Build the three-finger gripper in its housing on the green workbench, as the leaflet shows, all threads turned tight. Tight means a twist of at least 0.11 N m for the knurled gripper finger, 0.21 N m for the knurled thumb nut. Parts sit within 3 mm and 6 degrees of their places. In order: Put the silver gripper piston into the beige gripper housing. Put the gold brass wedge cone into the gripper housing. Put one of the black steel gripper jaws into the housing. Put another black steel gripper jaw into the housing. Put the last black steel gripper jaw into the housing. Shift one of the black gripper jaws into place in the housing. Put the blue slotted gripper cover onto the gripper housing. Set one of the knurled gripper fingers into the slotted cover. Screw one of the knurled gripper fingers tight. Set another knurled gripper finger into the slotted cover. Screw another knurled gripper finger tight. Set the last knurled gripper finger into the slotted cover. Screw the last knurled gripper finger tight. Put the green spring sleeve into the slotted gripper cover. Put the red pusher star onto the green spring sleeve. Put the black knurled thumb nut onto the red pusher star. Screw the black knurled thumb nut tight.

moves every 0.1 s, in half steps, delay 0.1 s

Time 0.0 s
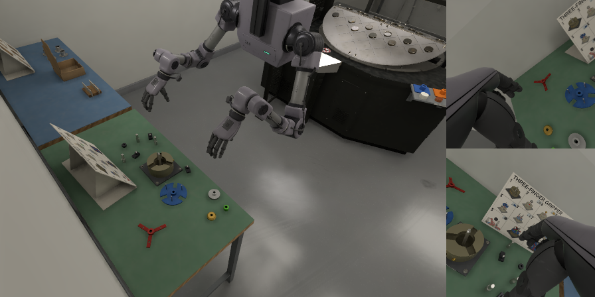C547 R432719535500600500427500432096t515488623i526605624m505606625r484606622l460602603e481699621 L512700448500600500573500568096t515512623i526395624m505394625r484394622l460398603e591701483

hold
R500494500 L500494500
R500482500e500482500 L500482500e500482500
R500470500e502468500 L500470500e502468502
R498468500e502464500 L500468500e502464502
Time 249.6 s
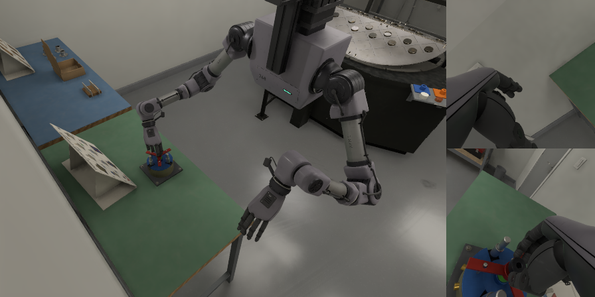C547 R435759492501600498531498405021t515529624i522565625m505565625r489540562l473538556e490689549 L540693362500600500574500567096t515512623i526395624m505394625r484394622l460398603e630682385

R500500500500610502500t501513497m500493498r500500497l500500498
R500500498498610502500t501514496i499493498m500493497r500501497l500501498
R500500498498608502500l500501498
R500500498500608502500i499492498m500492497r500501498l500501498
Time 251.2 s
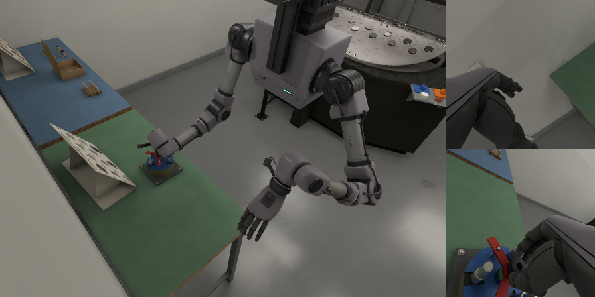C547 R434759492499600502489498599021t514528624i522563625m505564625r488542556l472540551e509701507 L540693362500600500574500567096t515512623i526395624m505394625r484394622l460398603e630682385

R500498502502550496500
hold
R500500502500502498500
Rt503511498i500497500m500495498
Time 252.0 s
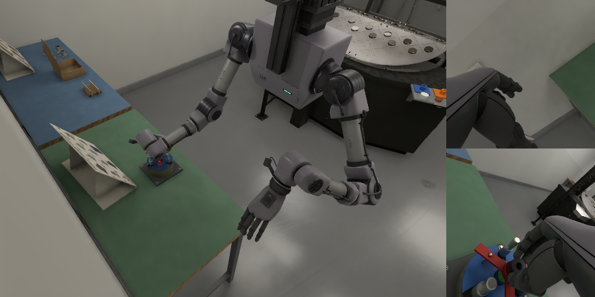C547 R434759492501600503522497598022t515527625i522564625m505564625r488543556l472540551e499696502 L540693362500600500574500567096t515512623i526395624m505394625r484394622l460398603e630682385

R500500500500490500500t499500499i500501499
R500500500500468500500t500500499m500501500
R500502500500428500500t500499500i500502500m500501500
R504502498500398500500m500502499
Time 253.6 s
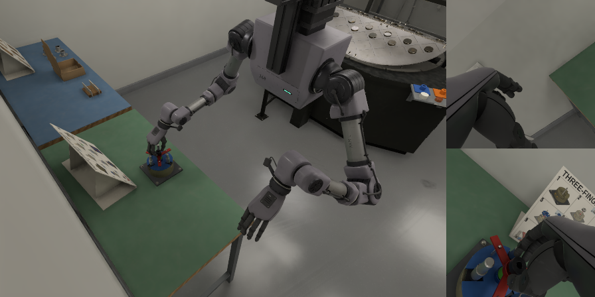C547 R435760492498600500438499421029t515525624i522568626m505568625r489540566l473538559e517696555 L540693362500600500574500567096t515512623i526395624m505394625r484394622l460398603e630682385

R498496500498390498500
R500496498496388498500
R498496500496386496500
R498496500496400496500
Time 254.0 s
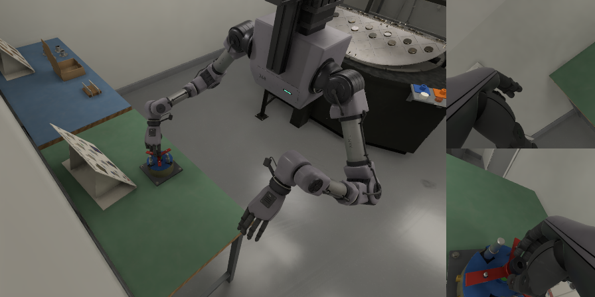C547 R435760492499600499516499401029t515525624i522568626m505568625r489540566l473538559e497689557 L540693362500600500574500567096t515512623i526395624m505394625r484394622l460398603e630682385

R500496496496440496500
R502498498500478498500
Rl500500501
R500498500500500498500
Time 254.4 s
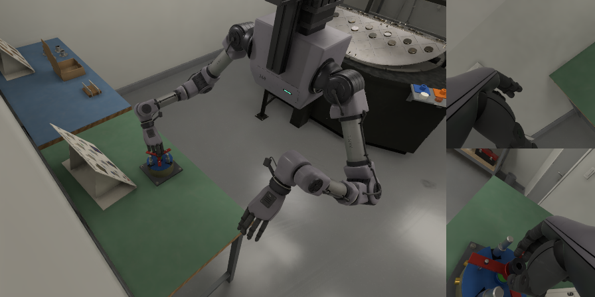C547 R435759492501600498551498414029t515525624i522568626m505568625r489540566l473538559e488690545 L540693362500600500574500567096t515512623i526395624m505394625r484394622l460398603e630682385

hold
R500500500
Rt500502500i500496500m500497500
Rt500504500i499494500m500495500
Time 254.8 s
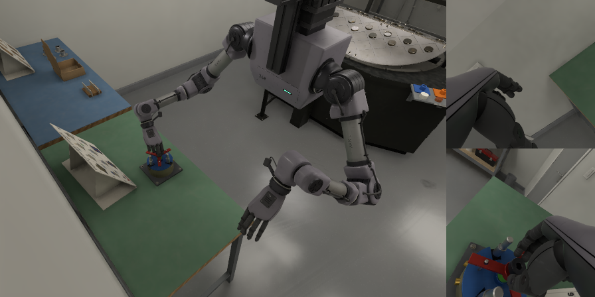C547 R435759492502600498551497414028t515525624i522568626m505568625r489540566l473538560e488689545 L540693362500600500574500567096t515512623i526395624m505394625r484394622l460398603e630682385

Rt500504500i499493500m500495500
Rt500499500i500498499m500498500
Rt500504499i500497499m500498499l500500499
Rt501511498i500494498m500496498r500500497l500500497
Rt501515496i499492498m500494497
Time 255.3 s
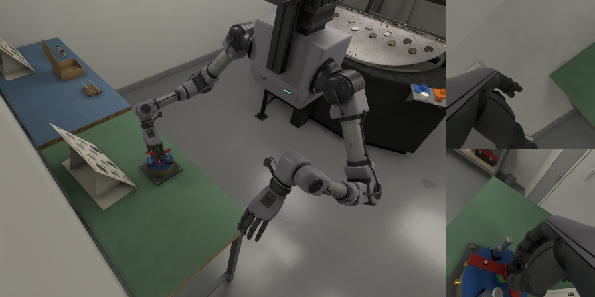C547 R435759492502600498551497414023t515526624i522564626m505565625r489540566l473538559e488689545 L540693362500600500574500567096t515512623i526395624m505394625r484394622l460398603e630682385

Rr500500497l500500498
R500500500500514500500t501514496i499491497m500493497r500500497l500500498
R500500500502558500500m500493498l500500498
R500500500502596500500r500500497l500500498
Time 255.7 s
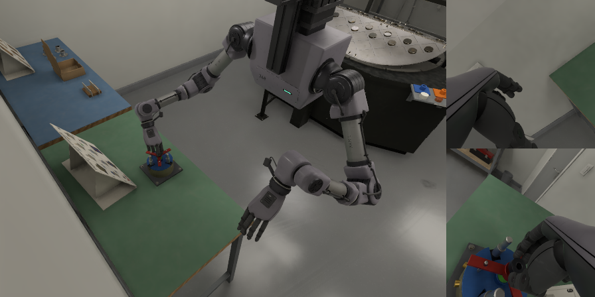C547 R435759492502600498542497409021t515528624i522563625m505564625r489540561l473538556e489689546 L540693362500600500574500567096t515512623i526395624m505394625r484394622l460398603e630682385

R500500500500612502500
R498500500500610502500t502514497i499491498r500501497l500501498
R500500500500608502500
R500500500500608502500
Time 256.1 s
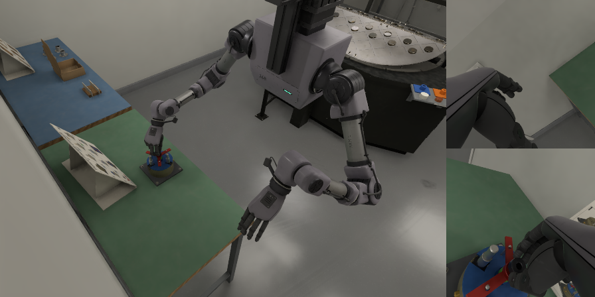C547 R435759492501600498464499407021t515528624i522564626m505564625r488541558l473539554e504691560 L540693362500600500574500567096t515512623i526395624m505394625r484394622l460398603e630682385

R498502500500608502500t502514496r500501498l500501498
R498502500502610502500
R498502500504612502500
R498502500504614502500
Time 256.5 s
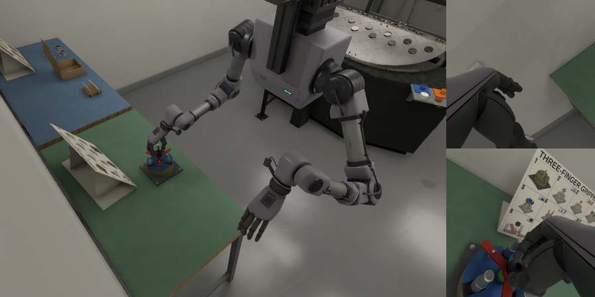C547 R434759491499600498408499462021t515528624i522564626m505564625r488542556l472540552e522699550 L540693362500600500574500567096t515512623i526395624m505394625r484394622l460398603e630682385

R498502500504616502500
R498502500504618500500
R500502500504618500500
R500502502504616500500
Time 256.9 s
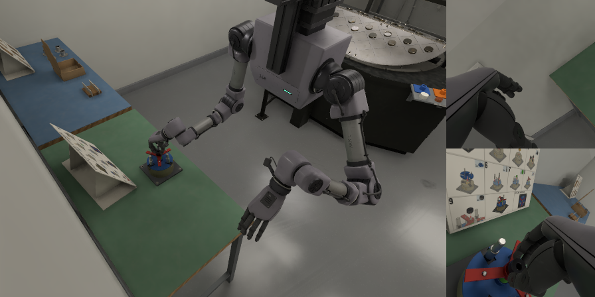C547 R434759491498600500411499546021t515527624i522563626m505564625r488542556l472540551e526704528 L540693362500600500574500567096t515512623i526395624m505394625r484394622l460398603e630682385

R500502502502616498500
R500500502502618498500
R500500502502618496500
R500500500502612496500
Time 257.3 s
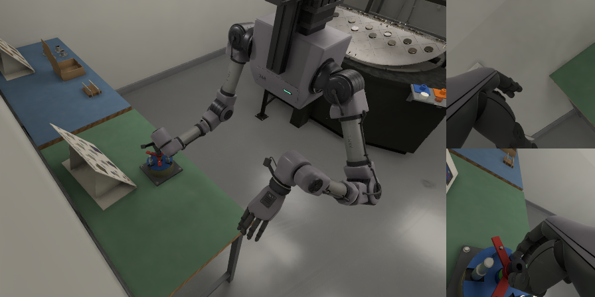C547 R434759492499600501476499597021t514527624i522562626m505564625r488542556l472540551e513702509 L540693362500600500574500567096t515512623i526395624m505394625r484394622l460398603e630682385

R502500500502580496500
R502500500502532496500
hold
hold
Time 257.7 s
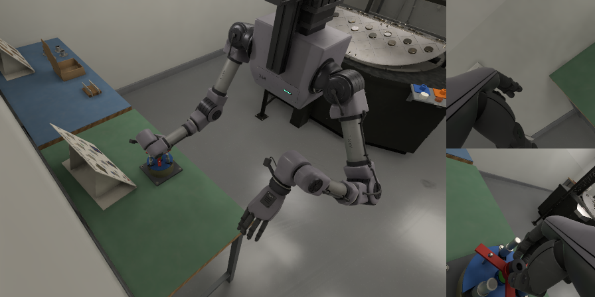C547 R434759492501600502522498598021t514527624i522563626m505564625r488542556l472540551e499697502 L540693362500600500574500567096t515512623i526395624m505394625r484394622l460398603e630682385

Rt502511497i500495498m500495498r500501500
R502500500500498500500t501505499i500498499m500498499
R502500500500492500500t499500500i500500501m500501500r500499500
R500500498500480500500t500499500i500501500r500499500
R500502498500444500500m500501500
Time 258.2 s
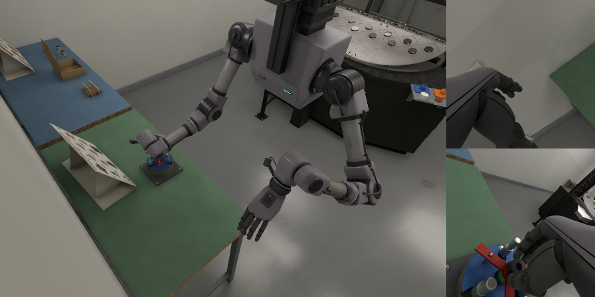C547 R434759492501600503519497598023t515526624i522564626m505565625r488543556l472540551e500697502 L540693362500600500574500567096t515512623i526395624m505394625r484394622l460398603e630682385

R500502498500408500500t500499500i500500499m500501500
R504502498500390500500t500498500i500502500m500502500
R502500500500386502500t500497500i500503500m500503500
R502500500498386502500t500498500m500502500
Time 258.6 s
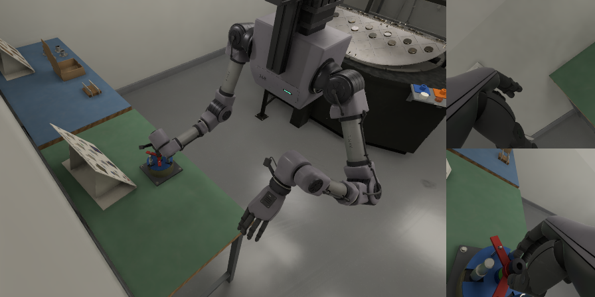C547 R434760491500600503461498592026t515525624i522565626m505567626r488542556l472540551e513702509 L540693362500600500574500567096t515512623i526395624m505394625r484394622l460398603e630682385

R500498500498386502500t500501500i500503500r500499503l500499503
R502498500498384502500r500499505l500499504
R502498500498384502500r500498506l500499505
R502498500498386502500r500499506l500499504
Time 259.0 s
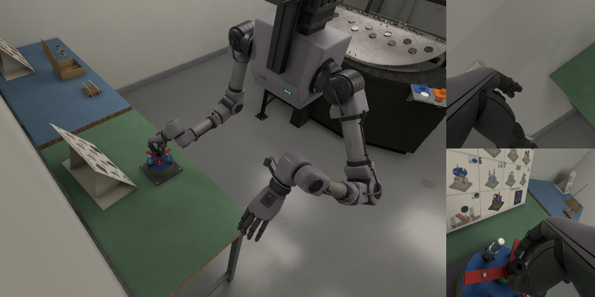C547 R434760491499600502405499531029t515524624i522569626m505569626r488541559l473539554e526704528 L540693362500600500574500567096t515512623i526395624m505394625r484394622l460398603e630682385

R500498500496388502500r500500505l500499504
R500498502496390500500r500500503
R500498502498392500500
R500498502498392500500r500500501
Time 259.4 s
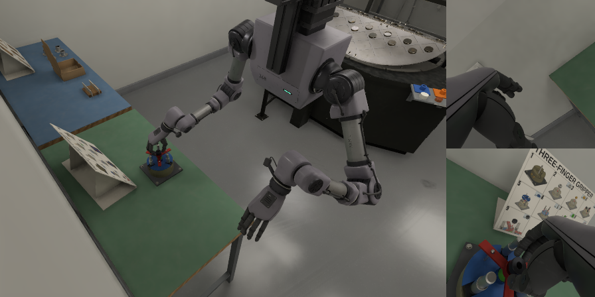C547 R435760491498600500413499450029t515525624i522569626m505569626r489540565l473538559e522699550 L540693362500600500574500567096t515512623i526395624m505394625r484394622l460398603e630682385

R500498500496392498500
R498496500496390498500
R498496500498388498500
R498496500498384498500
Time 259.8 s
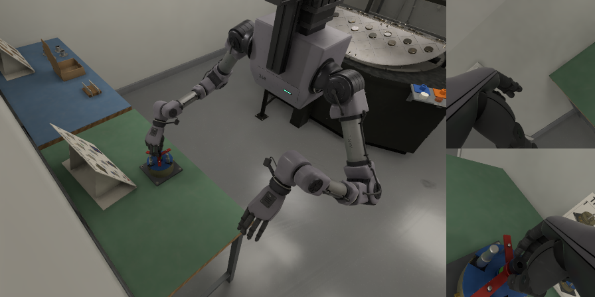C547 R435760492499600499476499403029t515525624i522569626m505569626r489540566l473538559e504691559 L540693362500600500574500567096t515512623i526395624m505394625r484394622l460398603e630682385

R498496500496388496500
R498494498496422496500
R500496498498470498500
hold
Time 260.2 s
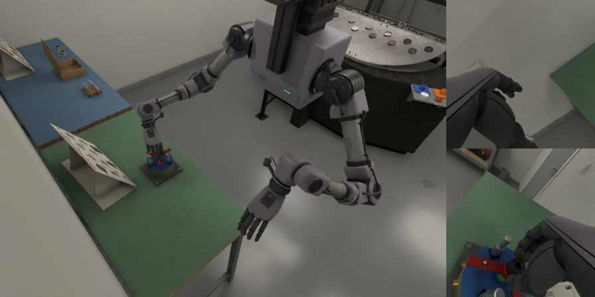C547 R434759492501600497548497412029t515525624i522569626m505569626r489540566l473538559e489690546 L540693362500600500574500567096t515512623i526395624m505394625r484394622l460398603e630682385

hold
R498498498500500498500t500501500i500497500m500498500
Rt500505500i499494500m500495500
R500500500i499493500m500494500
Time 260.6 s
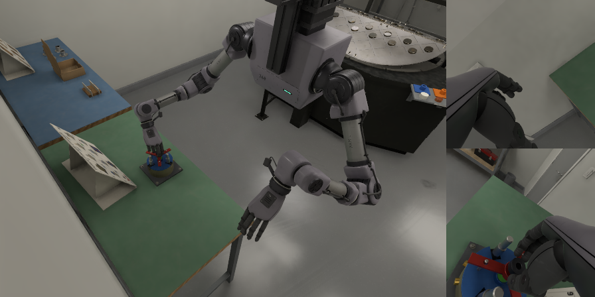C547 R435759492502600497550497414028t515525624i522569626m505568626r489540566l473538559e488689545 L540693362500600500574500567096t515512623i526395624m505394625r484394622l460398603e630682385

Rt501500500i499493500m500494500
Rt501503499i500497499m500498499
Rt501510498i500495498m500497498r500500498l500500499
Rt501516496i500494497m500495497r500500497l500500497
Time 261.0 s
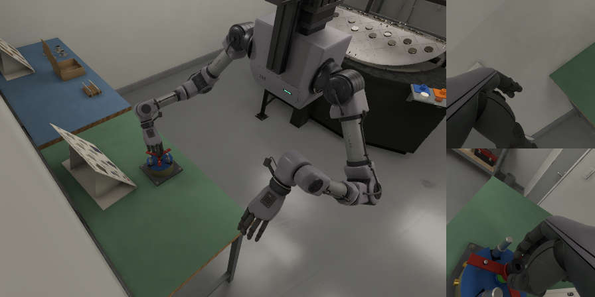C547 R435759492502600497550497414023t515525625i522564626m505564626r489540566l473538559e488689545 L540693362500600500574500567096t515512623i526395624m505394625r484394622l460398603e630682385

Rt501516495i499492497m500494497r500500497
R500500500500502500500t501516496m500493498r500500497l500500498
R500500500502538500500t501515496i499491498m500493497r500500497l500500498
R500502500502584500500r500500497l500500498
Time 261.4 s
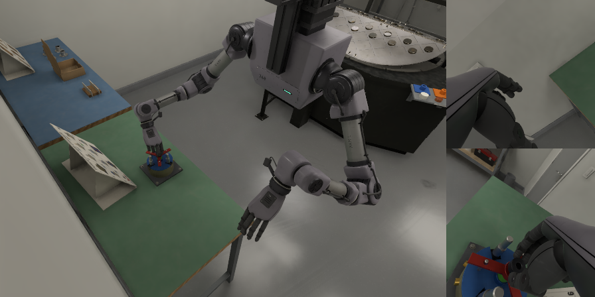C547 R435760492502600497550497413021t515528624i522564625m505564625r489540563l473538556e488690545 L540693362500600500574500567096t515512623i526395624m505394625r484394622l460398603e630682385

R500502500500608500500r500500497l500500498
R500500500500610502500
R500500498500610502500r500501497l500501498
R500502498500606502500
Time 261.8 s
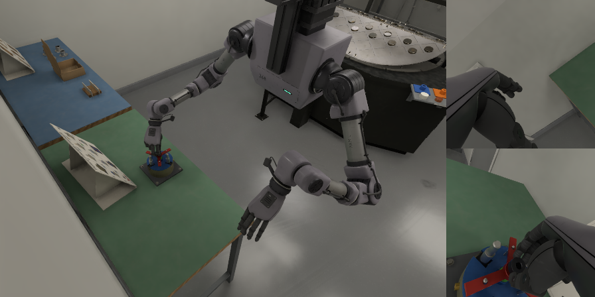C547 R435760492501600499481499402021t514528624i522564626m505564625r489540559l473538554e502690559 L540693362500600500574500567096t515512623i526395624m505394625r484394622l460398603e630682385

R500502498500608502500
R500500498502608502500t503515496r500501499l500501498
R498500498502610502500
R498502500502614502500
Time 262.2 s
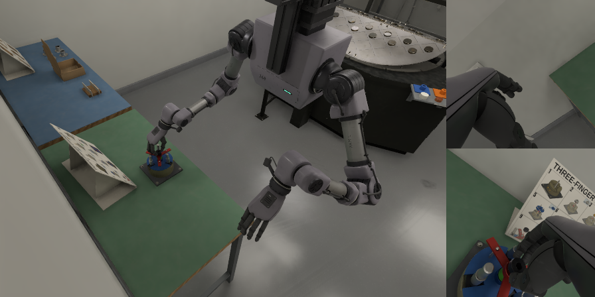C547 R435760491500600498416499445021t514528624i522564626m505564625r488542557l473539552e521698552 L540693362500600500574500567096t515512623i526395624m505394625r484394622l460398603e630682385

R498502500504616502500
R498502498504618500500
R498502500504616500500
R498502500504616500500
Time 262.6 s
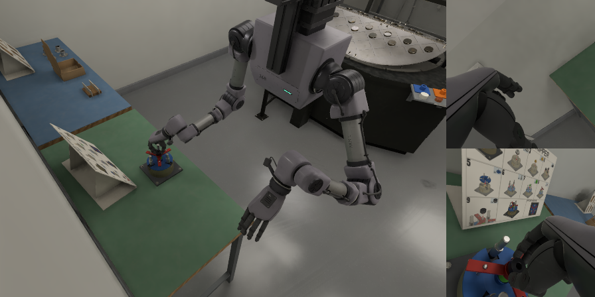C547 R434760491499600499404499527021t514528624i522563626m505564625r488542556l472539551e527704530 L540693362500600500574500567096t515512623i526395624m505394625r484394622l460398603e630682385

R498500500504618500500
R498500500502618498500
R498500500502618498500
R500500500502614498500
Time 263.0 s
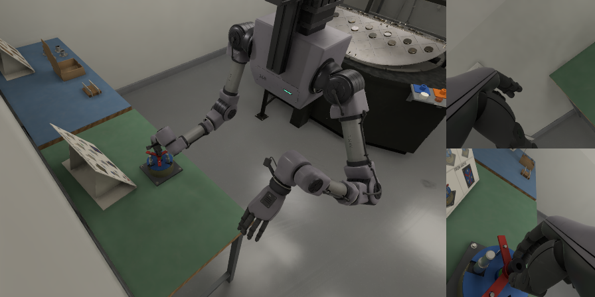C547 R434760492499600501459499591021t514528624i522563626m505564625r488542556l472539551e514702511 L540693362500600500574500567096t515512623i526395624m505394625r484394622l460398603e630682385

R500500500502596496500
R500500500502550496500
hold
hold
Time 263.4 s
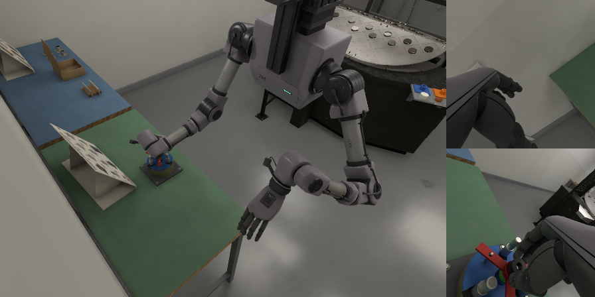C547 R434760492500600502521498598021t513528624i522563626m505564625r488542556l472539551e500697502 L540693362500600500574500567096t515512623i526395624m505394625r484394622l460398603e630682385

hold
Rt502509498i500496499m500496499
R500500500500498500500t500501500i500499500m500499500
R500500500500492500500t500499500i500501500m500501500
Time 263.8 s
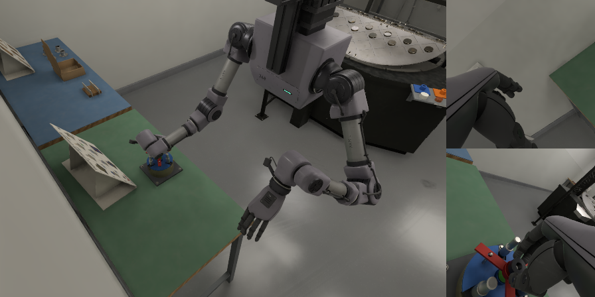C547 R434760492501600503521497598021t514527624i522564626m505564625r488542556l472539551e499696502 L540693362500600500574500567096t515512623i526395624m505394625r484394622l460398603e630682385

R500500500500480500500
R500502498500444500500t500499500i500501500m500501500
R500502498500408500500i500501500m500501500
R504502498500390500500t500497500i500503500m500503500
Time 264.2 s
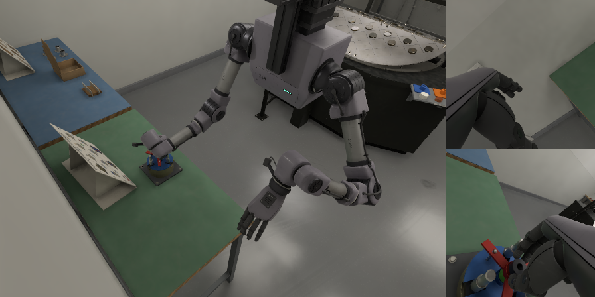C547 R434760492500600502491498600025t513526624i522565626m505566625r488542556l472539551e504698504 L540693362500600500574500567096t515512623i526395624m505394625r484394622l460398603e630682385

R502500500500388502500t500498500
R502500500498384502500m500501500r500499502l500499501
R502500500498384502500t501501500i500502500r500499505l500499504
R500498500498386502500r500498506l500499504
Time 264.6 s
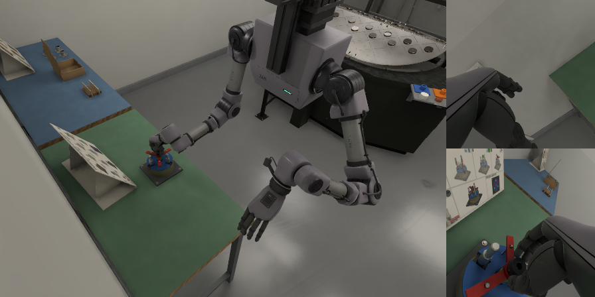C547 R434760491499600502420498560029t513524624i522568626m505569625r488541557l473539552e522704518 L540693362500600500574500567096t515512623i526395624m505394625r484394622l460398603e630682385

R502498500498386502500t501501500r500499506l500499505
R502498502498388502500r500499505l500499505
R502498500498386500500i500500499r500500503
R500498500498388500500
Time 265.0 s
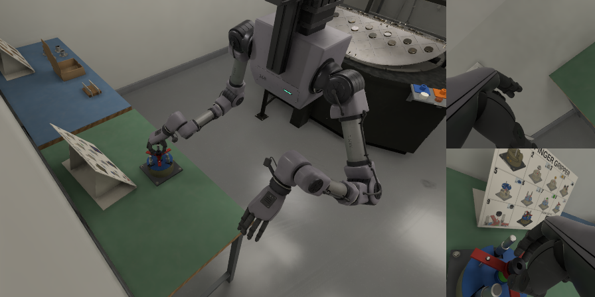C547 R434760491498600501402499479029t514525624i522569626m505568625r489540565l473537558e527703539 L540693362500600500574500567096t515512623i526395624m505394625r484394622l460398603e630682385

R500498502496392500500r500500501
R500500502496392500500m500501500
R500498502496392498500
R498496500498390498500
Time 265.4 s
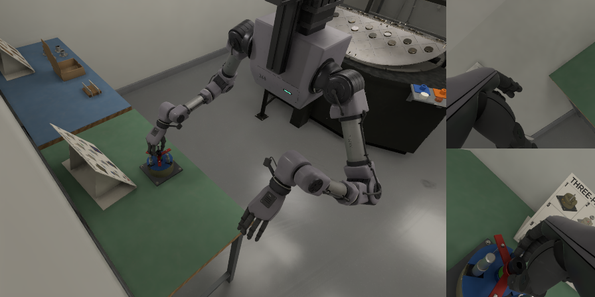C547 R435760492499600499448499414029t515525624i522569625m505568625r489540566l473537559e514695557 L540693362500600500574500567096t515512623i526395624m505394625r484394622l460398603e630682385

R498496500498388498500
R500498500496386498500
R498496500496388496500
R500496498498422496500
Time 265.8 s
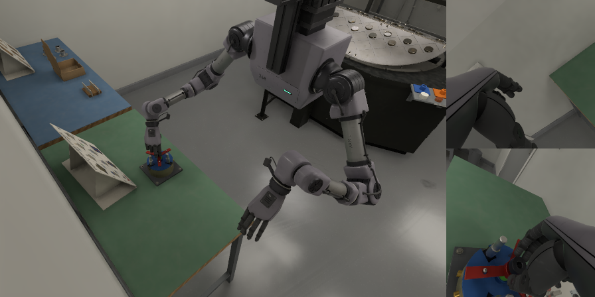C547 R435760492500600498528498404029t515525624i522569625m505569625r489540566l473537559e495690554 L540693362500600500574500567096t515512623i526395624m505394625r484394622l460398603e630682385

R500496496498468496500
hold
hold
hold
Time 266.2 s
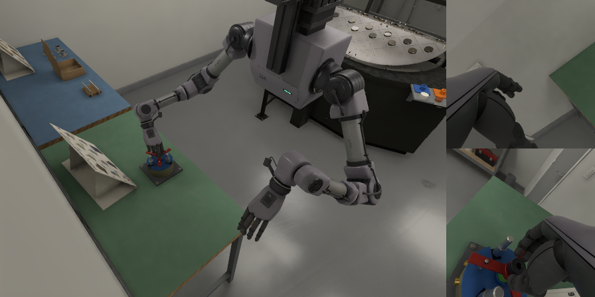C547 R435760492502600497551497414029t515525624i522569625m505569625r489540566l473537559e488690545 L540693362500600500574500567096t515512623i526395624m505394625r484394622l460398603e630682385

hold
Rt500503500i500499500m500497500
Rt500506500i500496500m500495500
Rm500495500
Rt501500500i500496501m500495500
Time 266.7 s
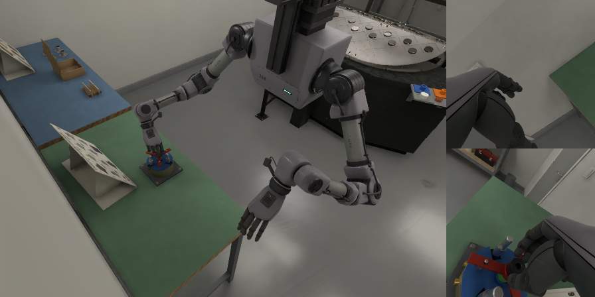C547 R435760492502600498550497414024t514526625i522567625m505565625r489540566l473537559e488690545 L540693362500600500574500567096t515512623i526395624m505394625r484394622l460398603e630682385

Ri500496500m500500499
Ri500495500m500500499
Rt500506499i500498499m500498499
Rt501512498i500497499m500495499r500500498l500500499
Rt501512497i500496499m500495499r500500497l500500497
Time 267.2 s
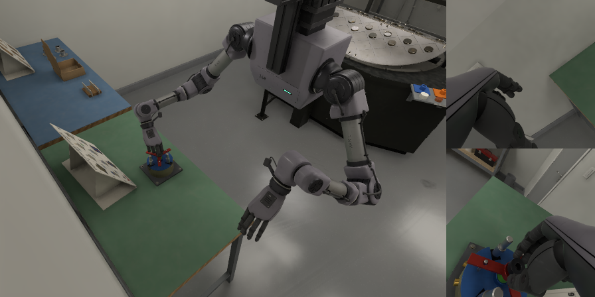C547 R435760492502600497550497414024t515525625i522564626m505564625r489540566l473537559e488690544 L540693362500600500574500567096t515512623i526395624m505394625r484394622l460398603e630682385

Rt501512497i500495499m500495499r500500497
R500500500500518502500m500494498r500500497l500500498
R500502500502562502500t501512497i500494498r500500497l500500498
R502502500502598500500r500500497l500500498
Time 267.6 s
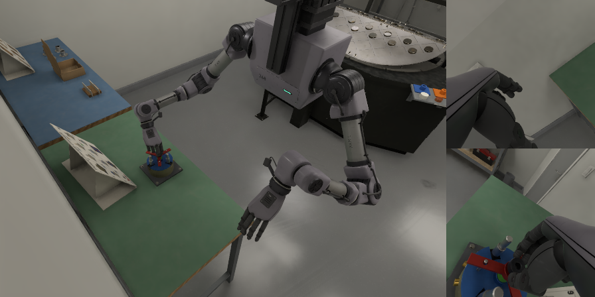C547 R434760492502600498546497411021t515527625i522564626m505563625r489540563l473537556e489690546 L540693362500600500574500567096t515512623i526395624m505394625r484394622l460398603e630682385

R502500500500610500500t501514497i499493498m500494498r500500497l500500498
R502500500500610500500t502515496m500493497r500501497l500501498
R502502498500606502500i499492498l500501498
R500502498500606502500m500492497r500501498l500501498
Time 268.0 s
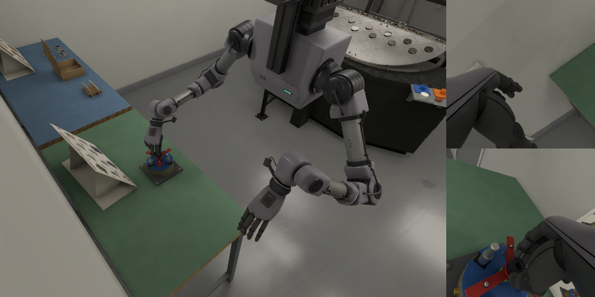C547 R435760492501600499471499404021t514528625i522564625m505563625r489540559l473538554e504691559 L540693362500600500574500567096t515512623i526395624m505394625r484394622l460398603e630682385

R500500498500608502500r500501498
R500500498502610502500
R500502498502614502500r500502499l500501499
R498502498502614502500
